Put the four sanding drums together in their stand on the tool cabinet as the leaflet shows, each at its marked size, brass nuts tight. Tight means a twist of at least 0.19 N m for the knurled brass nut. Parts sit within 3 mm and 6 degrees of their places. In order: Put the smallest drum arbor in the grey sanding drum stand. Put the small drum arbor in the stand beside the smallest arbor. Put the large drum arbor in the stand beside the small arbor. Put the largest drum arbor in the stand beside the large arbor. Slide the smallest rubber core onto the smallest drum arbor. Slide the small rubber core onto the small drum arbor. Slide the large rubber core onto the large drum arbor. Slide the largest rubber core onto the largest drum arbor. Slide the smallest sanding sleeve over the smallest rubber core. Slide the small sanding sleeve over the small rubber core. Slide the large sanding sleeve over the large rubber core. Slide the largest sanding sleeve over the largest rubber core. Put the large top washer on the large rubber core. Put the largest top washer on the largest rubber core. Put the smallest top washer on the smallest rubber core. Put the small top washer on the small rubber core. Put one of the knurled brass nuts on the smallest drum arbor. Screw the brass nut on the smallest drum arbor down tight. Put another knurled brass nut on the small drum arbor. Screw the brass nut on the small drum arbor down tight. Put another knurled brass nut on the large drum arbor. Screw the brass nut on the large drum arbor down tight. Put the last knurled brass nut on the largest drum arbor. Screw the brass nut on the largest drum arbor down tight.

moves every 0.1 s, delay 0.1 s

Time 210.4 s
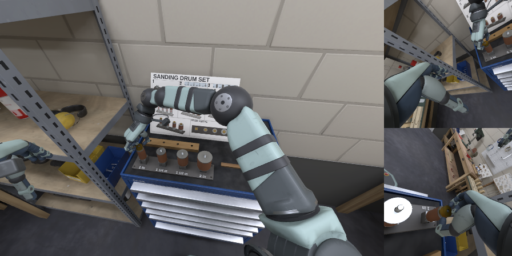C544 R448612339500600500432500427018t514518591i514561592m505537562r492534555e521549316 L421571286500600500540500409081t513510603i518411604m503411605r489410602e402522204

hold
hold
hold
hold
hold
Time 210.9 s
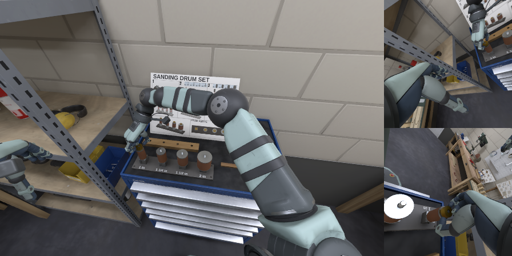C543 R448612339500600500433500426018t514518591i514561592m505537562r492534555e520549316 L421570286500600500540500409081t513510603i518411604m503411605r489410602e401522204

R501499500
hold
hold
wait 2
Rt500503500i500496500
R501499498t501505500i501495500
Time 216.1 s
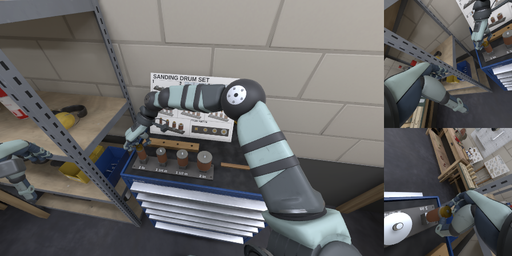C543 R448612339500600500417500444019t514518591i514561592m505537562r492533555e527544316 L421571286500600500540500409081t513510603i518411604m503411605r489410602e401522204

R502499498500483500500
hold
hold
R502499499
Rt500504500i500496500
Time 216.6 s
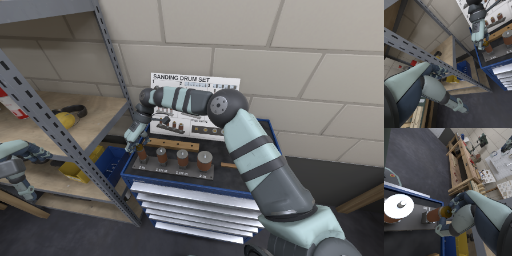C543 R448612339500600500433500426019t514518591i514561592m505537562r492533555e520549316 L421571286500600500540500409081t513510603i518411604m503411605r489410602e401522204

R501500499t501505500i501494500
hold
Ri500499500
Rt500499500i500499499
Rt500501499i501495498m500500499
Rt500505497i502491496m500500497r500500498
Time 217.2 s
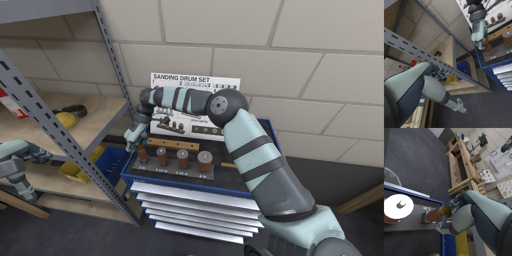C543 R448612339500600500433500426013t515522591i514557592m505537562r492533555e520549316 L421571286500600500540500409081t513510603i518411604m503411605r489410602e401522204

Rt500509496i502489495
R501499499500511500500i501491496m500500497r500500497
R501499499500530500500t501510496i502489496m500500497
R503499499500542500500r500500498e532481501
R503499498501546500500m500500497r500500498
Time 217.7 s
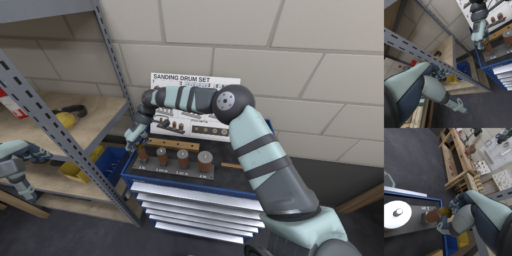C544 R448612339500600500414500449011t514522590i515555592m505537558r492533552e529543316 L421571286500600500540500409081t513510603i518411604m503411605r489410602e401523204

R503499498501547500500i501489495r500500498
R502499499500547500500
R501500499500547499500m500500498r500500498e501488493
R501500499500547499500
R502499499500547499500
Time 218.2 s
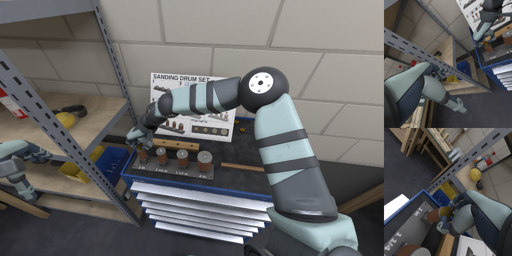C543 R448612338500600500406500535011t514522591i515555592m505537554r492533549e533535312 L421571286500600500540500409081t513510603i518411604m503411605r489410602e401523204

R501499498501547499500m500501498r500501499
R501500498501547499500
R501499498500547500500
R501499498500547500500
R501500498500548499500r500501499
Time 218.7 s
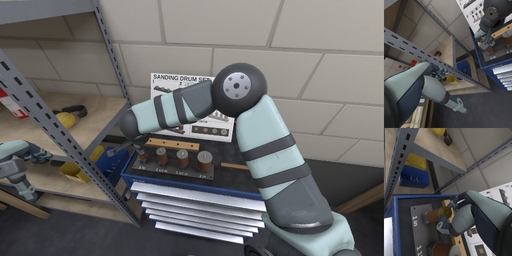C543 R449612339500600500460500592011t514522591i515555592m505538552r492534548e518532304 L421571286500600500540500409081t513510603i518411604m503411605r489410602e401523204

R501500498500537499500
R500500498500518500500
hold
hold
hold
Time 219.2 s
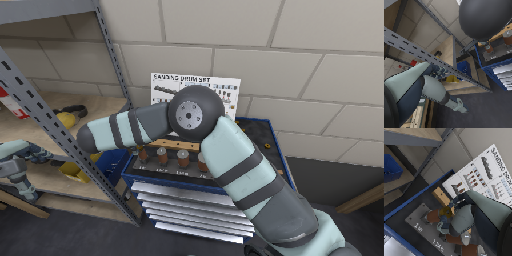C543 R448612338500600500511500599011t514522591i514555592m505538552r492535547e502537295 L421571286500600500540500409081t513510603i518411604m503411605r489410602e402522205

R501499498
Rt501508497i502492497r500501500
R501499499500499500500t500503499i500497499r500501500
R502500499500498500500t500499500i499500500r500499500
Ri500501500r500499500
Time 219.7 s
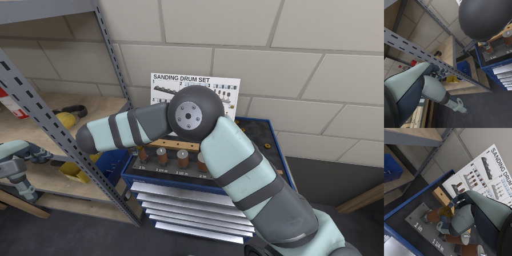C543 R448612338500600500511500599011t515522591i515555592m505538552r492536547e502537295 L421571286500600500540500409081t513510603i518411604m503411605r489410602e401523204

R502499500500496500500t500499500i500501500
R501499500500480500500t500498500i500501500e520494513
R501499500500463500500t499496500i499503500
R502499500500455501500t499494500i499506499m500499503r500500502
R503499500499453501500t499497499i499504499m500499505r500499505
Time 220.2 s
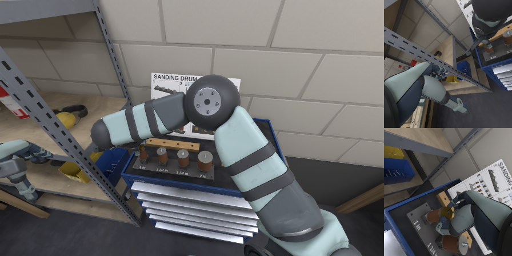C543 R448612338501600500480500598015t514520591i514557592m505538552r492535547e512534301 L421571286500600500540500409081t513510603i518411604m503411605r489410602e402522205

R502499500499453501500r500499506
R501499500500453501500t500501500m500500505
R500500500500453501500m500500505r500500504
R500500500499453501500
R501500500499453501500m500500503
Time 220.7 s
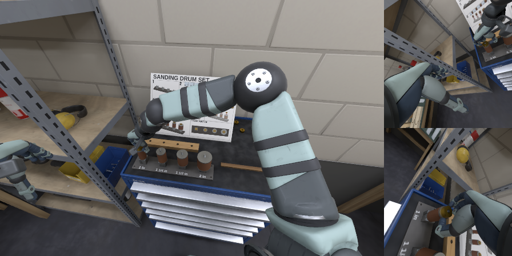C543 R448612338501600500411500546020t514517591i514561591m505537559r492534554e532534311 L420571286500600500540500409081t513510603i518411604m503411605r489410602e401523204

R501499501500453501500
R501499501500454501500
R500500499500454501500
R500500499500454500500
R501500499499457500500
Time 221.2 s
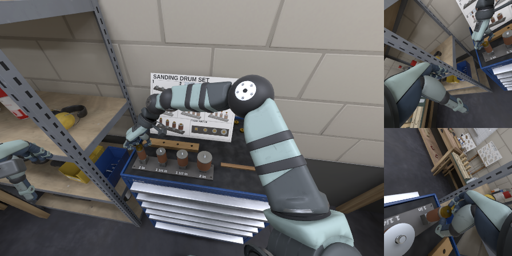C544 R448612339500600501412500452019t514517591i514561591m505537562r492534555e526545316 L421571286500600500540500409081t513510603i518411604m503411605r489410602e401523204

R501499498499473500500
R502500498500491500500
R503499498
R503498499500500500500
R502499499
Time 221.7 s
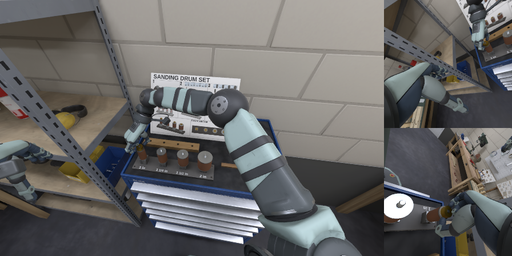C543 R448612338500600500433500426019t514517591i514561591m505537562r492534555e520549316 L421571286500600500540500409081t513510603i518411604m503411605r489410602e401523204

hold
Rt500502500i500499500
R500500499t501505500i501495500
hold
Ri500495501
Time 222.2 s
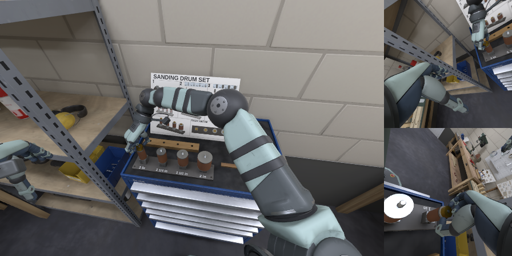C544 R448612338500600500433500426015t514520591i514559591m505537562r492534555e520550316 L421571286500600500540500409081t513510603i518411604m503411605r489410602e401523204

Rt500502500i500495501
Ri499500500
Rt500499499i501498498
Rt500504498i501494497m500500498r500500498
R502500500500504500500t501508496i502490495m500500497
R501499499500521500500t501509497r500500497
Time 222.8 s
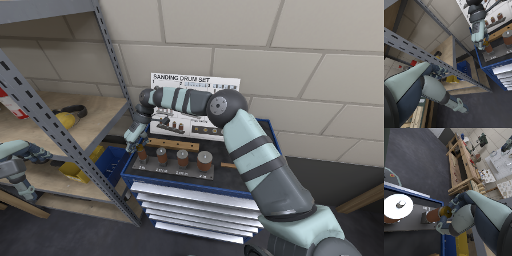C543 R448612338500600500433500426012t514521590i515555591m505537562r492534555e520550316 L421571286500600500540500409081t513510603i518411604m503411605r489410602e401523204

R502499499500539500500t501510496i502490496m500500497e531482502
R503499499501547500500t501510497r500500498
R503499498501549499500m500500497r500500498
R502499498500549500500i501489496r500500498
R501500499500549500500
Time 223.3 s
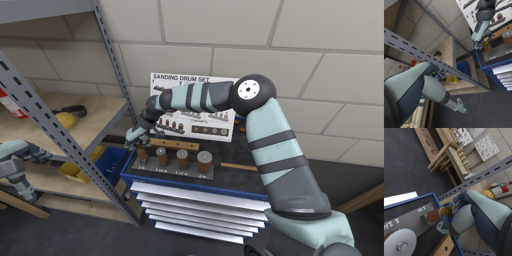C543 R448612338500600500400500495011t514522591i515555591m505537557r492534551e534538315 L421570286500600500540500409081t513510603i518411604m503411605r489410602e401522204

R501500499500549499500m500500498r500500498e492488490
R501500499500549499500
R502500499501549499500
R501500498501550499500m500500498r500501498
R500500498500550499500
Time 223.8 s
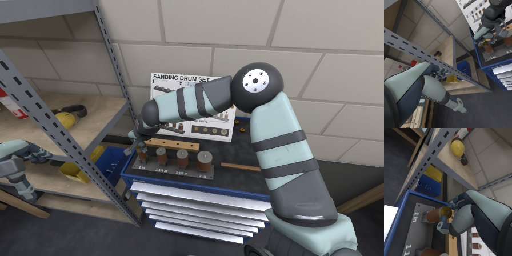C544 R448612339500600500429500571011t514522591i514555592m505537555r492534549e527533309 L421571286500600500540500409081t513510603i518411604m503411605r489410602e401522204

R501500498500546499500
R501500498500529500500
R501500498500511500500t501510495m500501499r499501499
hold
hold
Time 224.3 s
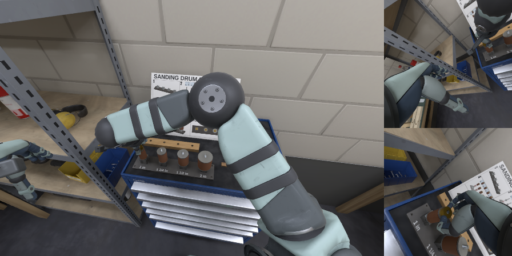C543 R448612339500600500485500599011t514522591i514555592m505537553r492535547e511534300 L421571286500600500541500409081t513510603i518411604m503411605r489410602e402522205

hold
hold
R501500498
hold
R501500498
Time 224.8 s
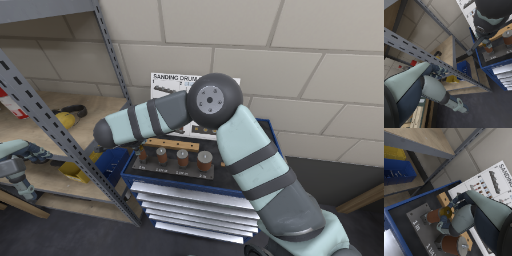C543 R448612338500600500485500599011t514522591i514555592m505538552r491536546e510534299 L421571286500600500540500409081t513510603i518411604m503411605r489410602e401522204

hold
hold
R501500498500499500500t501505498i501494498
R501500498500498500500t500501500i500499500
Rt500499500i500501500
R501500499499496500500
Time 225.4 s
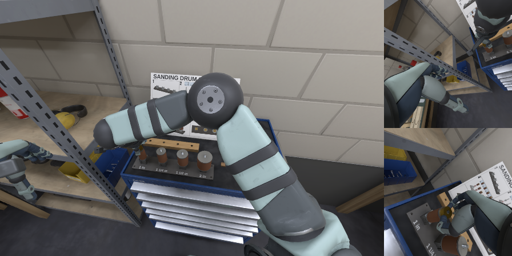C543 R448612338500600501484499599011t515522591i514555592m505538552r491536546e510534299 L421571286500600500540500409081t513510603i518411604m503411605r489410602e401522204

R502500500499480500500t500498500i500501500
R502500501500462501500i500501500e539497522
R503500500500454501500t499494500i499505500
R503499500500452501500i499506500m500499504r500499504
R501498500500452501500t499498500m500499505r500499505
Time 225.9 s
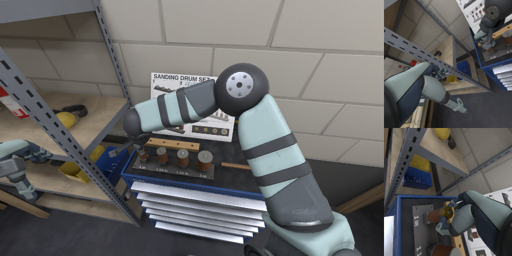C543 R448612338501600500440500580016t514519591i514558592m505538552r491536546e524532307 L421570287500600500540500409081t513510603i518411604m503411605r489410602e402522205

R500499500500452501500i500501500m500500505r500500505
R500499500499452501500m500500505r501499505
R500499500499452501500m500500505
R501500501500452501500m500499504r500499503
R501500500500455501500
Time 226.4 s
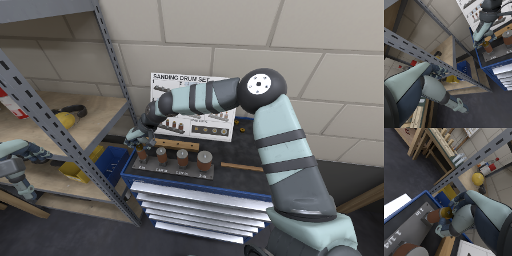C543 R448612338500600500400500501019t513517591i514562592m505537560r492534554e534539315 L420570286500600500540500409081t513510603i518411604m503411605r489410602e401522204

R501499499500472500500
hold
R501499498500499500500
hold
Rt500502500i500498500
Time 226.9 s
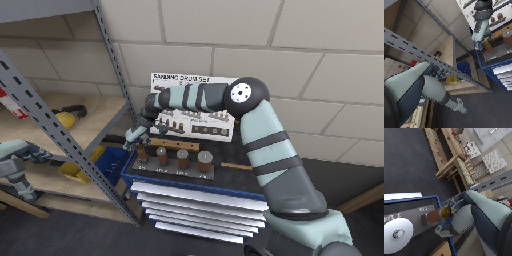C543 R448612338500600500409500458019t513517591i514562592m505536562r491534555e529543316 L421570286500600500540500409081t513510603i518411604m503411605r489410602e401522204

R502499500t501505500i501495500
R502499501i501495500
Ri501495500
Ri500499500
Rt500498499i500499499
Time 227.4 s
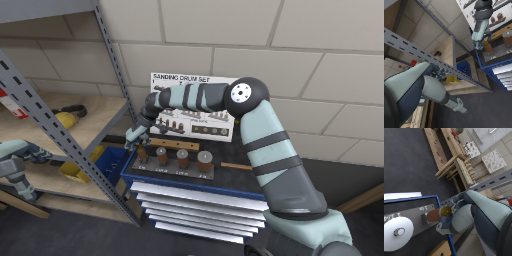C544 R448612339500600500409500459012t514521591i515557592m505536562r491534555e529543316 L421570286500600500540500409081t513510603i518411604m503411605r489410602e401522204

Rt500506497i501491496m500500499r500500499
Rt501514493i503484491m500500497r500500498
R501499499500503500500t502520490i504480488
R501499499500518500500i504481489m500500497r500500498
R502499498500534500500t502520491m500500497r500500498e518491499
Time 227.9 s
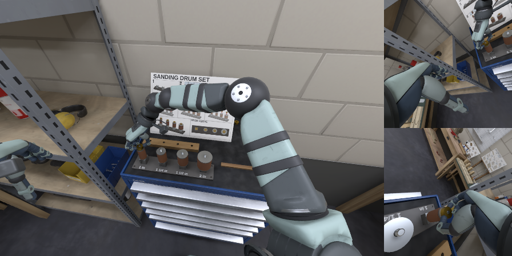C544 R448612339500600500408500460011t514522590i515555591m505536560r491534553e530543316 L421570286500600500540500409081t513510603i518411604m503411605r489410602e401522204

R503499498500542500500t502515494i502485493r500500498
R502499499501543500500t503510496i502489495m500500497r500500498
R502499499501543499500t504509496r500500498
R502499499500540499500t504511495i502487494m500500497r500501498
R502499499500525500500t504513494i502485493r500501498
